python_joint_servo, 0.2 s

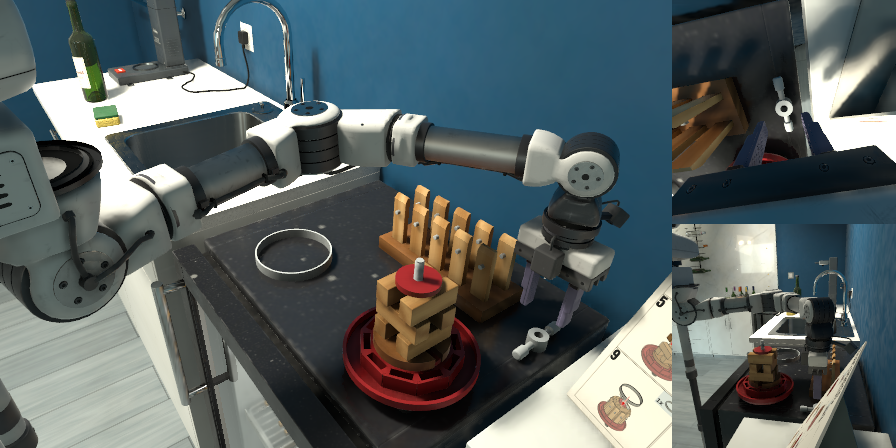R joints -9 94 88 77 86 93 115, 761 -304 79, -1 0 -100, -7 -100 0, 48. Torso joints 655. Base. Camera 175 -510 568, 56 63 -54, 75 -67 0
arm.servo_j([-0.150, 1.648, 1.541, 1.349, 1.494, 1.620, 2.013])
arm.gripper.move(0.048)
torso.move(0.655)
base.move(0.000, 0.000, 0.000)

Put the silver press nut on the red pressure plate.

arm.servo_j([-0.150, 1.618, 1.566, 1.353, 1.521, 1.584, 2.012])
